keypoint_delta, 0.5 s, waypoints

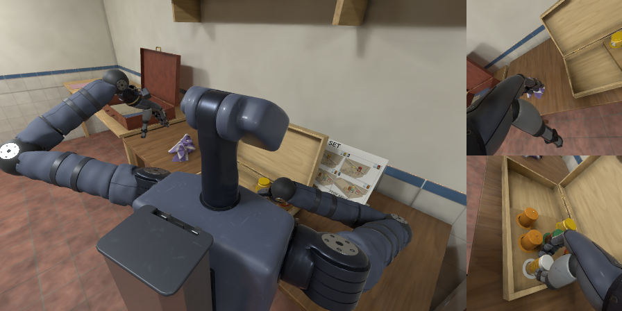R 125 615 609, 0 100 0, -17 0 99, 22, tips 15 28 124, 24 63 124, 7 66 125, -10 43 56, -22 42 51. L -291 354 776, 0 100 0, -48 0 -88, 96, tips 15 12 123, 21 -106 124, 4 -106 125, -13 -107 122, -28 -104 102. Base. Camera 708, 1 51 86, 100 -2 0

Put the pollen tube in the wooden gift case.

R501517500496501515501501485t501519494i499494498m499488495r500500500l500500500 L500500500 B500500500
